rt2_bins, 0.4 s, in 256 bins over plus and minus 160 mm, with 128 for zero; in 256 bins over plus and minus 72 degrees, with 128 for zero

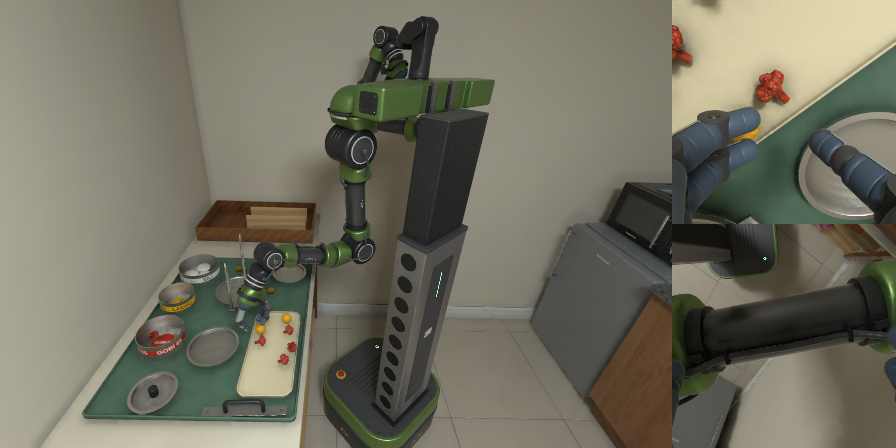R 276 -197 1513, 0 0 -100, 100 0 0, 126, tips 0 -75 146, 12 74 147, -12 74 147. L 116 573 921, 2 1 -100, -10 100 1, 32, tips 0 25 146, 12 -24 147, -12 -24 147. Base. Camera -605 895 1697, 65 -59 -48, -66 -75 3

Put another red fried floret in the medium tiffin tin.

0 128 128 128 128 128 128 0 128 128 128 128 128 128 128 128 128 126 126 118 128 128 128 191 128 128 128 128 128 128 128 128 128 128 128 128
